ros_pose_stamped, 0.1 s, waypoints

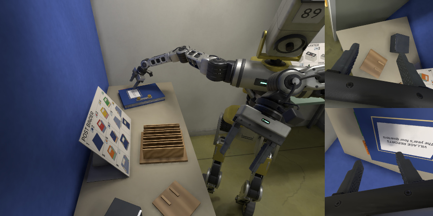R -137 -834 905, 8 -58 -81, 59 69 -43, 60. L 532 -84 1179, 60 -28 -75, -4 -95 32, 70. Base. Camera 864 -137 1540, -74 -34 -59, -40 92 -2
right_pose: {position: {x: -0.1373, y: -0.8344, z: 0.9052}, orientation: {x: 0.282, y: 0.909, z: -0.276, w: 0.131}}
right_gripper: {position: 0.0598}
left_pose: {position: {x: 0.5319, y: -0.0842, z: 1.1793}, orientation: {x: 0.935, y: 0.031, z: 0.316, w: 0.159}}
left_gripper: {position: 0.0697}
base: {forward: 0.0000, left: 0.0000, turn_left: 0.000}

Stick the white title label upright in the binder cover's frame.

right_pose: {position: {x: -0.1386, y: -0.8210, z: 0.9522}, orientation: {x: 0.282, y: 0.909, z: -0.277, w: 0.130}}
left_pose: {position: {x: 0.5320, y: -0.0839, z: 1.1794}, orientation: {x: 0.936, y: 0.031, z: 0.314, w: 0.158}}
